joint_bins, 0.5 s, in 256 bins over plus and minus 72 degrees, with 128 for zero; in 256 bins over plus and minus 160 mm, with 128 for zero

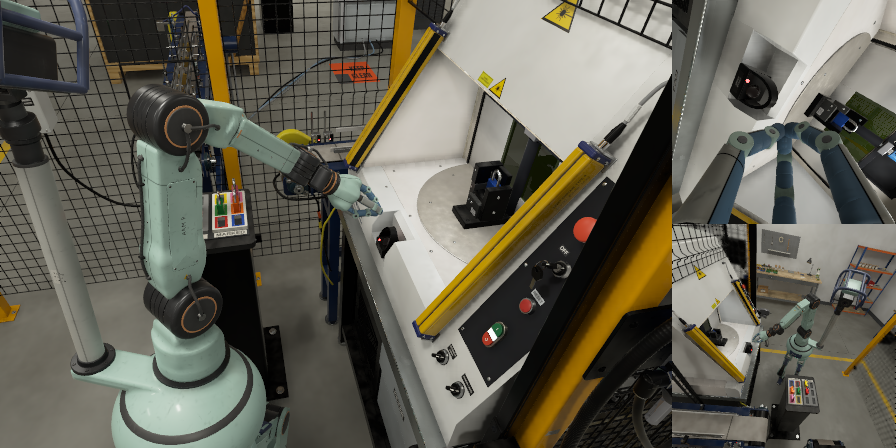R joints 31 -2 127 -82 23 110, 357 -345 211, 31 -71 -63, 25 -58 77, 0, tips 0 -6 147, 7 4 147, -6 4 147. Torso joints 235. Base. Camera -564 -414 929, 75 14 -64, 20 -98 2

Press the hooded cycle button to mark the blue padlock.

129 145 133 79 129 180 0 128 128 128 128 128 128 128 128 128 128 128 128 128
